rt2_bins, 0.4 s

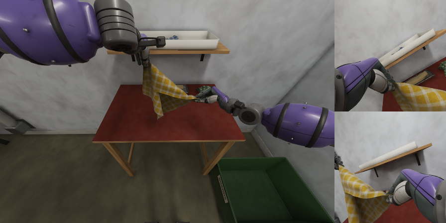R 517 -140 245, 24 85 -47, 94 -8 33, 0, tips 12 39 125, 17 51 125, 3 50 126, -13 47 122. L 543 81 404, 40 -2 -92, -92 -5 -40, 0, tips 14 -40 125, 22 -52 126, 3 -49 126, -12 -47 122. Base. Head 0 46. Camera 102 0 582, 70 0 -72, 0 -100 0

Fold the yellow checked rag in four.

0 126 127 142 87 134 138 255 128 128 128 128 128 128 128 128 128 128 128 128 123 141 119 127 128 117 255 128 128 128 128 128 128 128 128 128 128 128 128 128 128 128 128 128
